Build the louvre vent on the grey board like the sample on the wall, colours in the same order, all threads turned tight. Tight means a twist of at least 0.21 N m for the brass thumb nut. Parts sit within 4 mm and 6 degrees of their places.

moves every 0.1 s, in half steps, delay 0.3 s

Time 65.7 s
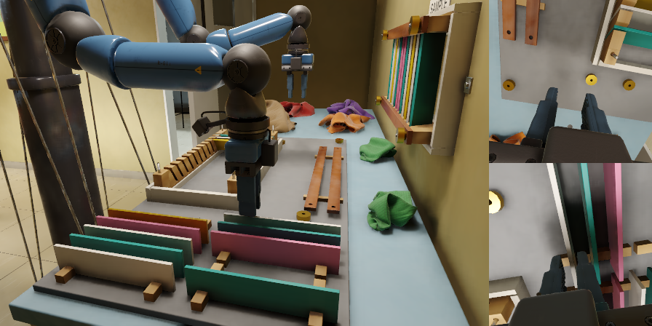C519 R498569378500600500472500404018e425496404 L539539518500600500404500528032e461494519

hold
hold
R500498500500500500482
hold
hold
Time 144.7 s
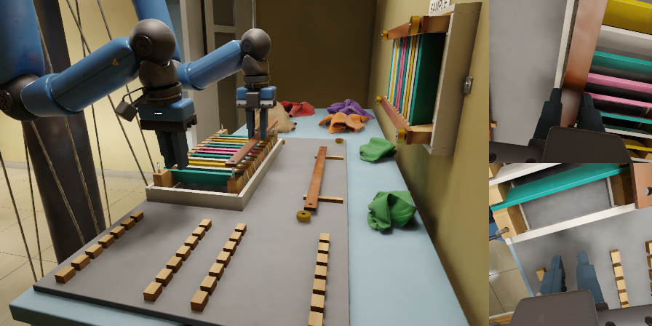C519 R463556405505599513593500464018e386521418 L505558462500600500404500528023e441518507

L501518497504500514500
L502516499
L500512500
L501506502
L502504504
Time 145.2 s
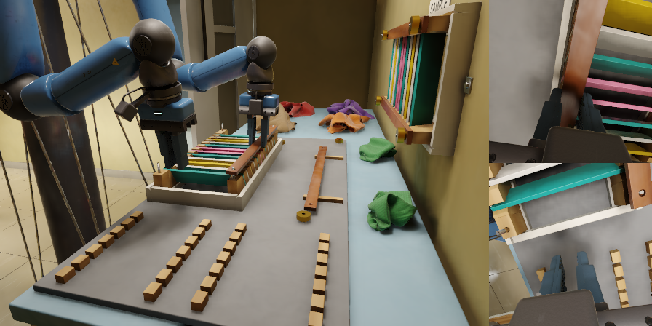C519 R463556405505599513593500464018e386521418 L505562462494600501404494527023e444518506

L502504505
L502502504
L499502498500498496500
L498506496498498490500
L499506498496500491500
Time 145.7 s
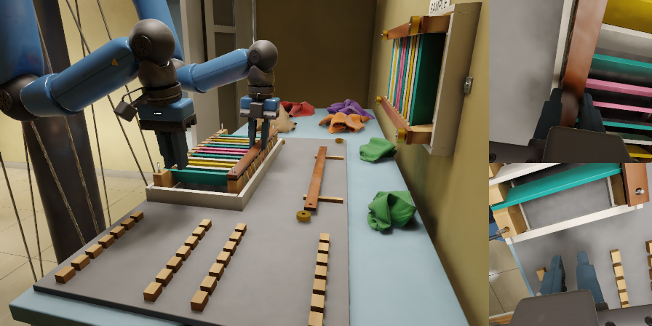C519 R463556405505599513593500464018e386521418 L505564462493600502404493528023e444518506

L500506500498500495500
hold
L499502498499500498500
hold
hold
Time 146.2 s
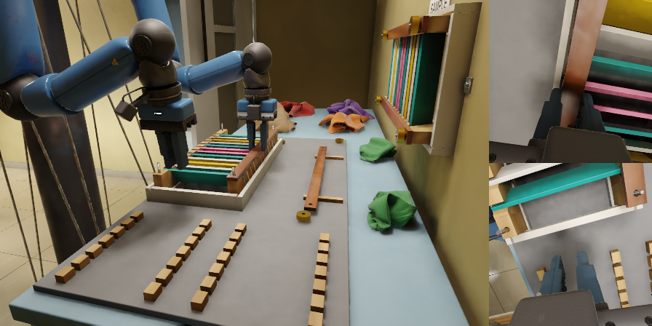C519 R463556405505599513593500464018e386521418 L505566462500600500404500528023e441519507

L498502501500500500511
hold
hold
hold
L500496500
L500484500
